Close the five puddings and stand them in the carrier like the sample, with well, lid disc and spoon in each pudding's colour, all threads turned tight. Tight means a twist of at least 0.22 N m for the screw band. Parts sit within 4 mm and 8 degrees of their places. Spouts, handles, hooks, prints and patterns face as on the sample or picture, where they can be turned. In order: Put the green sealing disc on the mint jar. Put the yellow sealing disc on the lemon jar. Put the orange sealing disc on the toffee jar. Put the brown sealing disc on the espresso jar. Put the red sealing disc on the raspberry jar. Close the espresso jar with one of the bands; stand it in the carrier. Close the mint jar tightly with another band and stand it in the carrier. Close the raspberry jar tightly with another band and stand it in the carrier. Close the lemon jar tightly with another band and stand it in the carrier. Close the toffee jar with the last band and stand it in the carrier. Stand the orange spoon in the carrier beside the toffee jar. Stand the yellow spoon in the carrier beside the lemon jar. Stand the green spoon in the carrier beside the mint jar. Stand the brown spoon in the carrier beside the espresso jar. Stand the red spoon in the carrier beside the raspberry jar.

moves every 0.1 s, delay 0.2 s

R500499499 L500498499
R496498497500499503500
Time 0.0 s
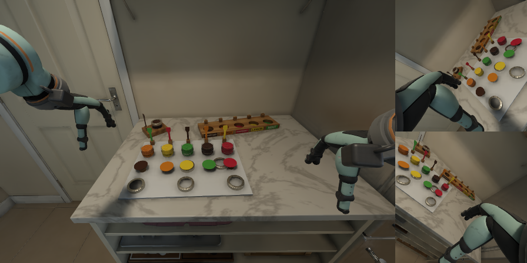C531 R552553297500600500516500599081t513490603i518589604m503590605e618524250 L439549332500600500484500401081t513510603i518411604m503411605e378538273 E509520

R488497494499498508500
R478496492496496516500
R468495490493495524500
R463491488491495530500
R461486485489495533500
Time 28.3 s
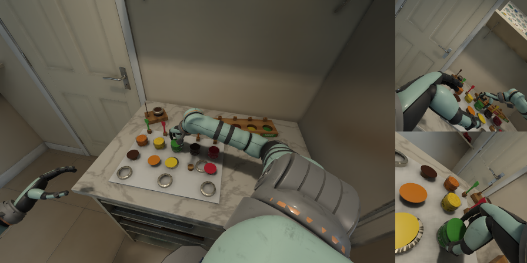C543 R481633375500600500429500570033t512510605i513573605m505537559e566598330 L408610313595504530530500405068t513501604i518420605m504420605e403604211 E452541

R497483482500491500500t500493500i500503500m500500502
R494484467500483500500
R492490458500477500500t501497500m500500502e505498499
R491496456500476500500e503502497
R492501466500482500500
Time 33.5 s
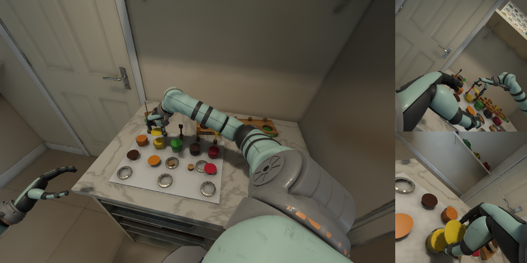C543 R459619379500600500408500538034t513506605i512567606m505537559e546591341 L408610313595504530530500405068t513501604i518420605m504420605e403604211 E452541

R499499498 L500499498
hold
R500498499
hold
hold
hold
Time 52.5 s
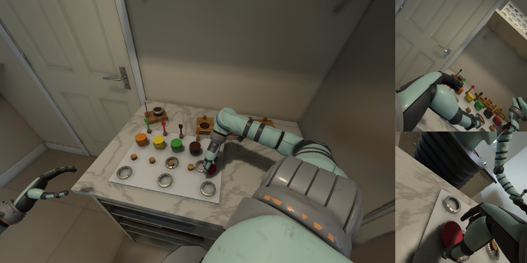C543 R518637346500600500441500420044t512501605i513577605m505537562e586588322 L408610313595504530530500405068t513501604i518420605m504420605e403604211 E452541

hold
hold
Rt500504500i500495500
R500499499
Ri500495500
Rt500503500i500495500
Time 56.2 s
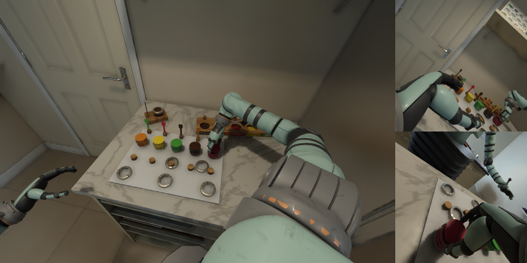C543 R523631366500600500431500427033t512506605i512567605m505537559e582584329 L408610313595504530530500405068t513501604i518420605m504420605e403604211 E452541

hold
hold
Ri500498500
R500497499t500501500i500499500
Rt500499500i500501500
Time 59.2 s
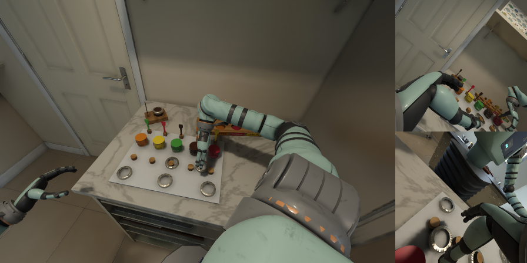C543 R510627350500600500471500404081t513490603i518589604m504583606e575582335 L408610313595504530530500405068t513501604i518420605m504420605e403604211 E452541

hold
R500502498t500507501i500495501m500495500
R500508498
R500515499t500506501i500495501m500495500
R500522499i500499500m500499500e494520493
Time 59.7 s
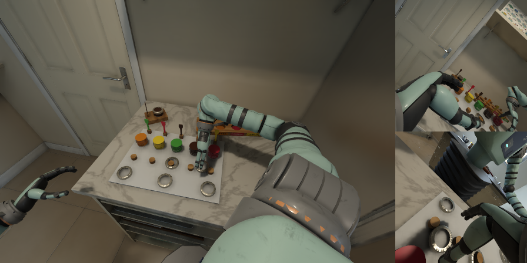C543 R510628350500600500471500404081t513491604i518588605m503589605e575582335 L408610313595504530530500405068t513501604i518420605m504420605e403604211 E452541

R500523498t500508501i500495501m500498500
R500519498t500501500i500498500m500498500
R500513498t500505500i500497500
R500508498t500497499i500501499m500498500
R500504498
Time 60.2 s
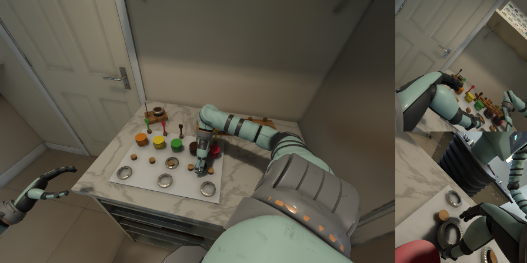C543 R510639350500600500470500404069t513500605i518581606m503583605e572590332 L408610313595504530530500405068t513501604i518420605m504420605e403604211 E452541

R500501499t500496500
hold
hold
hold
Rt500505500i500494500m500495500
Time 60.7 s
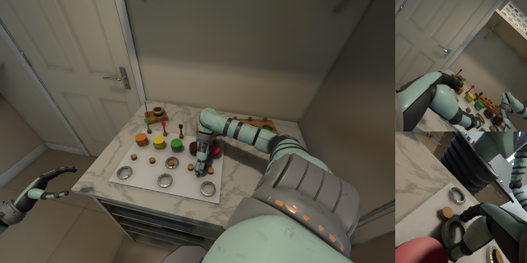C543 R510642350500600500471500404072t513497605i518582605m504582605e572592331 L408610313595504530530500405068t513501604i518420605m504420605e403604211 E452541

Rt500504500
Rt500504500i500494500m500495500
Rt500504500i500494500m500495500
Rt500504500i500494500m500495500
Rt500504500i500494500m500495500
Rt500504500i500494500m500495500
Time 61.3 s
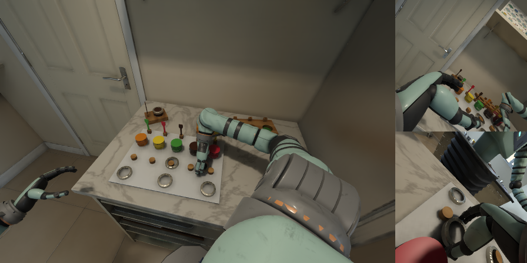C543 R510642350500600500471500404059t513503605i518573605m504575605e572592331 L408610313595504530530500405068t513501604i518420605m504420605e403604211 E452541

Rt500499500i500499500m500495500
Rm500495500
Rt500503500i500498500m500499500
Rt500512500i500493500m500499500
Rt500518499i499490499m500497499
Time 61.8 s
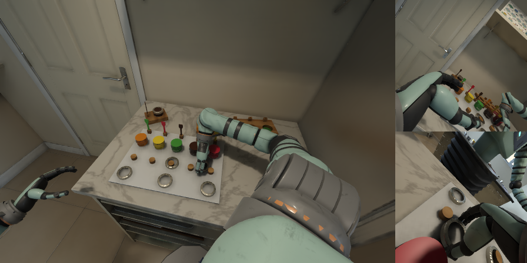C543 R510642350500600500471500404055t513502605i518570605m504569605e572592331 L408610313595504530530500405068t513501604i518420605m504420605e403604211 E452541

Rt501518499i499489499m500495499
Rt501518499i499488499m500494499
Ri500487499
hold
hold
R500491499
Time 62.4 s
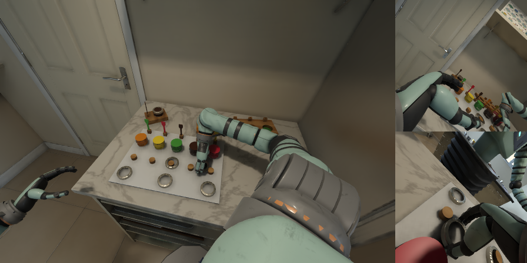C543 R510642350500600500471500404052t512505605i518569605m503569605e572592331 L408610313595504530530500405068t513501604i518420605m504420605e403604211 E452541

R500481499
R500470499500501501500
R499460502500502501500
R496453510500504500500
R491453520500506500500e491473517
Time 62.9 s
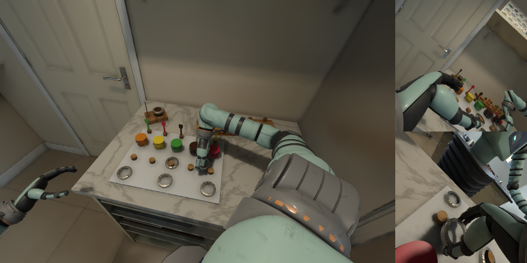C543 R510632350500600500470500405052t512505605i518569605m503569605e574584334 L408610313595504530530500405068t513501604i518420605m504420605e403604211 E452541

R486469533499506500500e478485518
R482486540499506500500e468495518
R485497533500504500500
R491502520501502500500
R497502508
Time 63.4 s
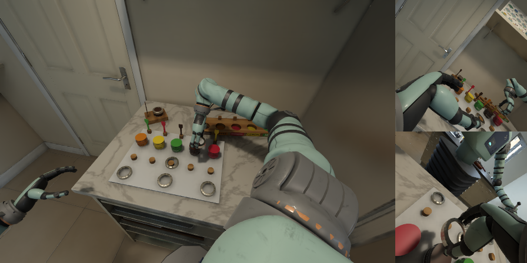C543 R504616366500600499460499408052t512504605i518569605m503569605e564576343 L408610313595504530530500405068t513501604i518420605m504420605e403604211 E452541

hold
hold
hold
R498506498502500498500
R498514497503500495500
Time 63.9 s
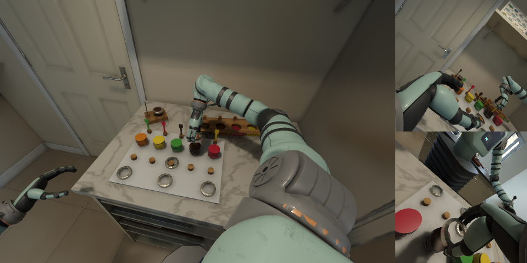C543 R502617370500600500459500409052t512504605i518569605m503569605e562577344 L408609312595504530530500405068t513501604i518420605m504420605e403604210 E452541

R498518497504500494500
R498518497504500494500
R499515496503500495500
R499511497503500496500t502518499
R500507498
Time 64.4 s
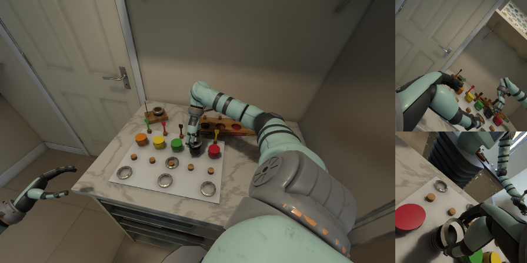C543 R502625370508600505459508409052t512504605i518569605m503569605e559580343 L408610312595504530530500405068t513501604i518420605m504420605e403604210 E452541

R500504499
R502501499
R503500500
R503500500498500503500
R502500500496500506500
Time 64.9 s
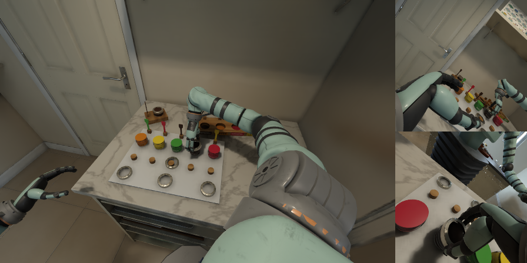C543 R502630369512599507460511409052t513504605i518569605m503569605e559583342 L408610312595504530530500405068t513501604i518420605m504420605e403604210 E452541

R501501500496500508500
R501503499496500507500
R501502498498500504500
hold
R500499499500500500500
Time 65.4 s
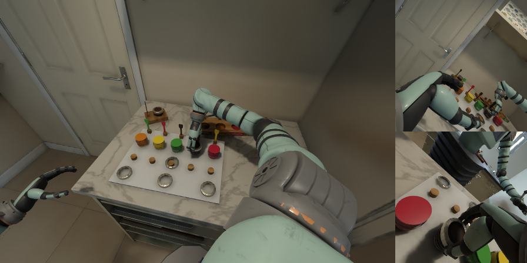C543 R502631370501600501459501409052t513504605i518569605m503569605e559585341 L408610312595504530530500405068t513501604i518420605m504420605e403604211 E452541

hold
hold
R500500499t501521498i499486498m500494499
R500501499500502500500t502523498i499485498m500493499
R500501499500514500500t502524498i499484498
R500501499500527500500e517510488
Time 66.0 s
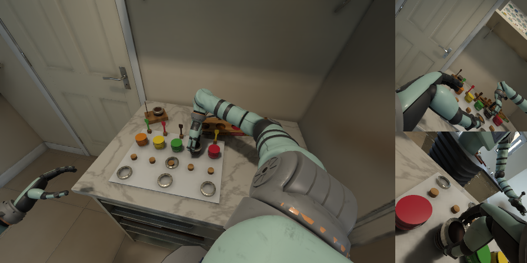C543 R502632370500600500458500409052t513505605i518569605m503569605e559585341 L408610313595504530530500405068t513501604i518420605m504420605e403604211 E452541

R500501499500538500500
R500501499500545500500
R501501500500547500500
R501502500500548500500e529509476
R500501500501548500500
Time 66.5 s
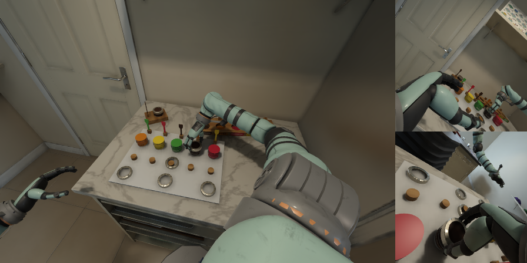C543 R502632370500600500418500443052t513505605i518569605m503568605e570589334 L408610313595504530530500405068t513501604i518420605m504420605e403604211 E452541

R500501500501548500500e521507479
R501502500500547500500
R501502500500547500500e509510484
R501501500500548500500
R501501500500548501500e492522488
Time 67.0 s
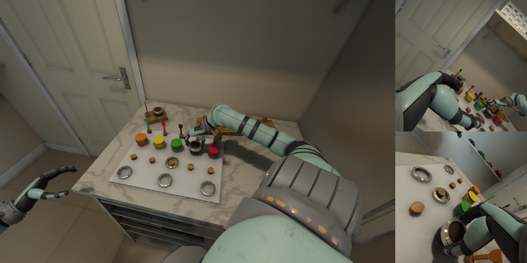C543 R502632371501600500407501537052t513505605i518569605m503568605e584592322 L408610313595503530530500405068t513501604i518420605m504420605e403604211 E452541

R501502500501548500500
R501501499501547500500t501524497m501493499
R501501499501540500500
R500501499500531500500
R500501499500517500500
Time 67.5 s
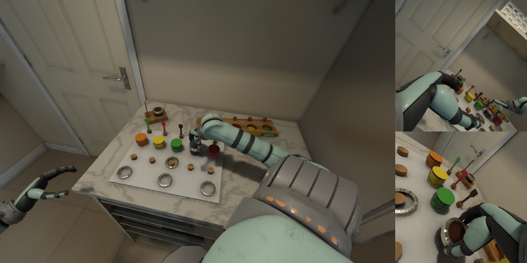C543 R503632372500600500462500592052t513505605i518569605m503568605e578602319 L408610313595504530530500405068t513501604i518420605m504420605e403604212 E452541

R500501499501506499500
hold
hold
R500492499
R500481499500496500500
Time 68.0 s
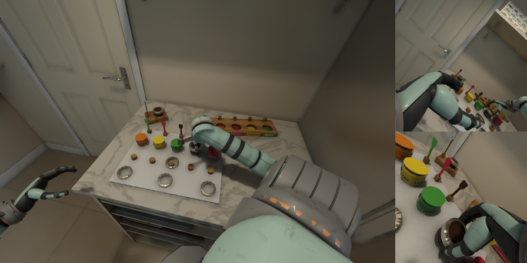C543 R503632372500600500490500599052t512505605i518569605m504569605e571608318 L408610313595504530530500405068t513501604i518420605m504420605e403604211 E452541

R498463498500484501500
R495449494500471500500e512475518
R488444488500459500500e510471520
R480446482500451500500e504472521
R473456476500447500500e493479521
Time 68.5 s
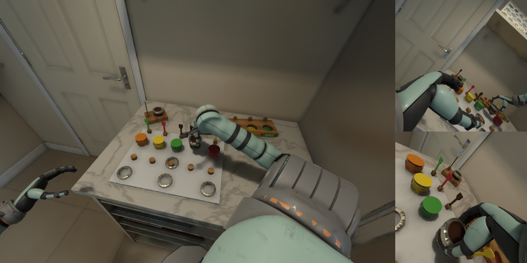C543 R502619370500600500467500594052t512505605i518569605m504569605e574601322 L408610312595504530530500405068t513501604i518420605m504420605e403604211 E452541

R467468473500446500500e482487521
R464480471499446501500t503524497e473493521
R463488469499446501500e466497520
R463494468500447501500e459498519
R463496468500447501500e453497518
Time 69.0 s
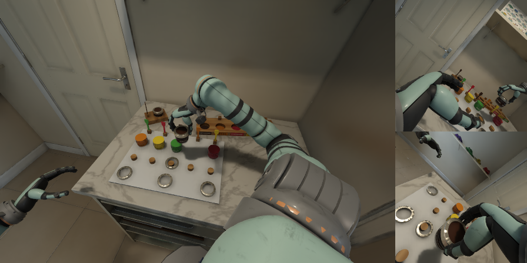C543 R486599358501600500403501526052t512505605i518569605m504569605e568592333 L408610313595504530530500405068t513501604i518420605m504420605e403604211 E452541

R462497467499446500500e446494517
R461498466499446500500e440490515 L501498498
R459498465500446501500e435487511 L507498500
R457498464500448501500e431485505 L516499503
R457499463500453500500e430484497 L527499507
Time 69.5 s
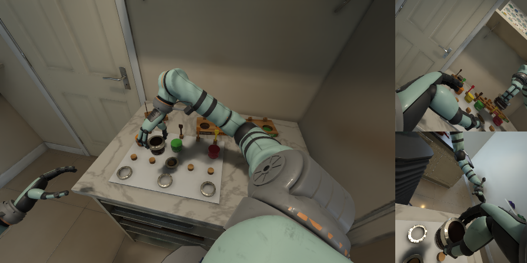C543 R466598342501600500427501431052t514505605i518569605m504569605e542589343 L408610313595504530530500405068t513501604i518420605m504420605e403604211 E452541

R459501464500460500500e436481492 L536499510
R470503472500472501500e456484492 L541499511e515511505
R483505483500485501500e475493493 L542499511
R494503492500494501500 L542499512
L540499512
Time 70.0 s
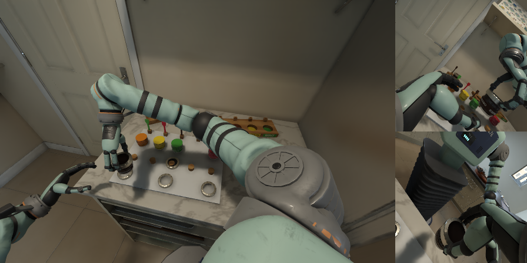C543 R444600324501600500500500400051t514505605i518569605m504569605e510579342 L424610317595503530530500405068t513501604i518420605m504420605e409608211 E452541

L531499509
L521499505
L510499502
hold
hold
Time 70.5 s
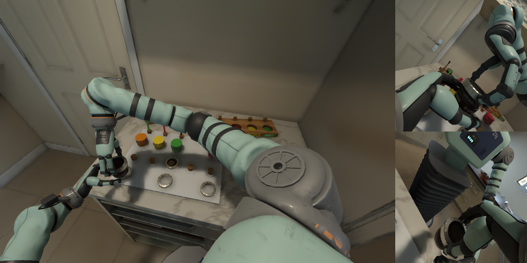C543 R442601322500600500506500400051t514505605i518569605m504569605e506579341 L441610323595504530530500405068t513501604i518420605m504420605e414611214 E452541

L500498498
Rt501523497
hold
R501498499 L501498499
hold
R501498499
L501499498
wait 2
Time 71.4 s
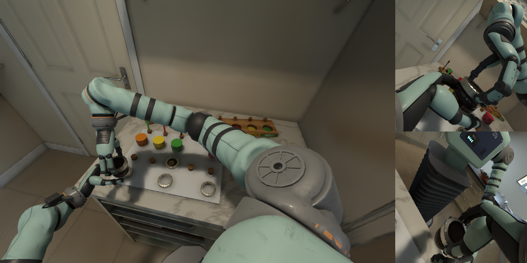C543 R442601322500600500505500400052t514505604i518569605m504569605e506579341 L442610323595504530530500405068t513501604i518420605m504420605e414611215 E452541

L501498499t500495500i500506500m500505500
hold
Lt500495500i500506500m500505500
Lt500495500i500506500m500505500
Rt500523497 Lt500495500i500506500m500505500
Lt500495500i500506500m500505500
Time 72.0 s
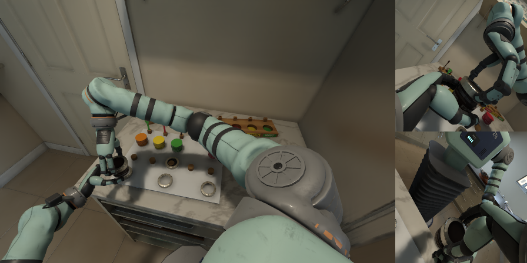C543 R442601322500600500505500400052t514505604i518569605m504569605e506579341 L442610323595504530530500405057t513496604i518427605m504425605e415612215 E452541

Lt500495500i500501500m500505500
Lt500495500m500505500
Lt500496500m500505500
Lt500497500i500503500m500501500
Lt501489499i500509500m500503499
Lt501481497i500514499m500506499
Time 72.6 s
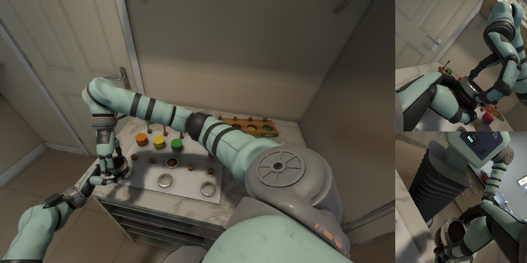C543 R442601322500600500505500400052t513505604i518569605m504569606e506579341 L442610323595504530530500405046t513490605i518430605m504432606e415612215 E452541

R501498499500508500500 Lt501478496i500515498m500507498
R500498499500523500500 Lt501478495i499516497m500509498
R500499499501536500500
R501499500500545500500e526524497
R501498500500550500500 Lt502478496
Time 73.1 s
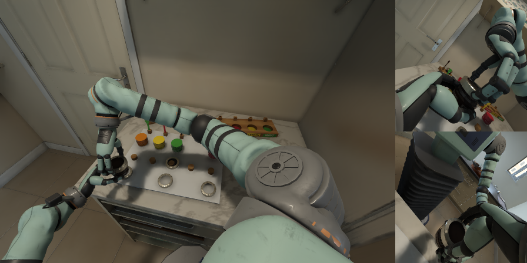C543 R442601322500600500482500402052t512505604i518569605m504569606e510582341 L443610323595503530530500405043t512488604i518432605m504433605e415612215 E452541

R500498500500552500500t503523497i499484497e527519497
R500499500500552501500
R500499500501552500500e519509498
R500498500501552500500
R501498500500552500500e503499502
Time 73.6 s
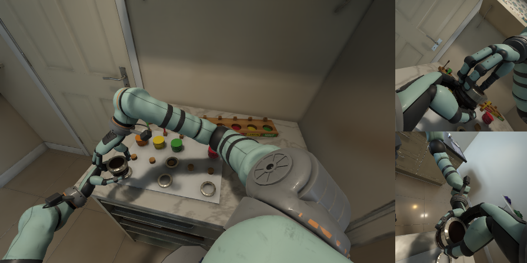C543 R442601323500600500409500458051t513505604i518570605m504569606e524592340 L443610323595504530530500404043t512488604i517432605m503433605e414612215 E452541

R501499500500551500500
R501499499500551500500e484489504
R501498499500552500500
R501498498500552500500
R500498498500547500500e468448513
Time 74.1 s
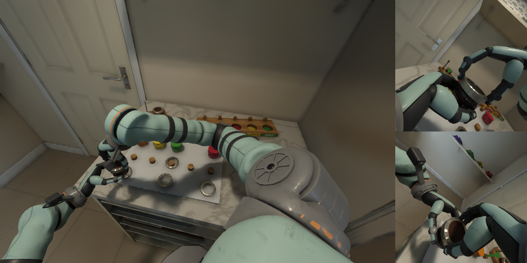C543 R442602323501600500414501552051t513505604i518570605m504569606e523590341 L443610323595504530530500404043t513488604i517432605m503434605e414611215 E452541

R500498499500539500500e471431514
R502497500500527500500e479443508
R502498500500513500500
hold
hold
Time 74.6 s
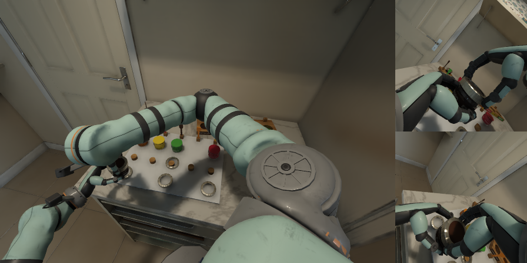C543 R443602324500600500468500595052t513505604i518569605m504569606e509562347 L443610323595503530530500405043t513489604i517433605m503434605e415611215 E452541

hold
R501498499500497500500e503502501 Lt501488498i500507499m500504499
R501498499500495500500e505503501 Lt499500500i500501500m500501500
R501498499500496500500e504503501 Lt500501500i500499500m500499500
Re501502500 Lt500501500i500499500m500498500
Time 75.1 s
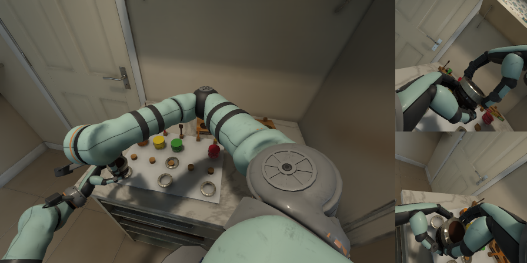C543 R443602324500600500466500594052t513505604i518569605m504568606e509562347 L443610323595504530530500405044t513489604i517432605m503433605e414611215 E452541

Lt500501500i500498500m500498500
Lt500502500i500498500m500497500
R500498499 Lt500509500i500491500m500492500
R500498499500498500500 Lt500511500i500489500m500490500
R500498498500485500500e513513502 Lt500508500i501493500
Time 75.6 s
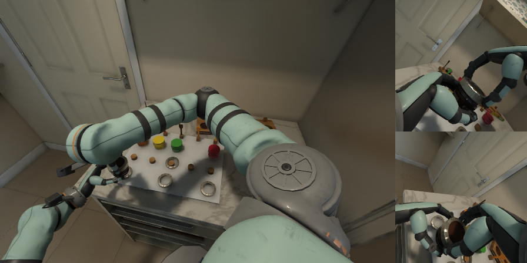C543 R443602324501600500464500593052t514505604i518569605m504568606e510563347 L442610323595504530530500405050t512492605i517429605m503430605e414611215 E452541

R500498498500470500500
R501498498500459501500
R501499499500452501500
R500499499500449500500
R500498499500449500500
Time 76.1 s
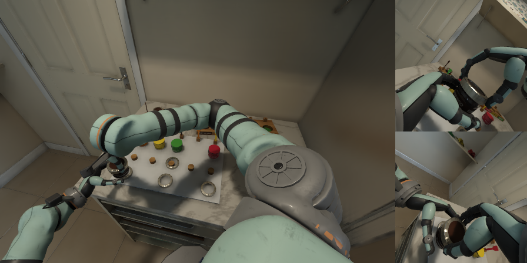C543 R442602323501600499424501565052t514505604i518569605m504568606e519572348 L442610323595504530530500405068t512501605i518420605m503421605e415612215 E452541

R499498498500449501500
R499498498500449501500e507509498
R500498498499449500500
R500498497499449500500
R500497497500449501500e477500497
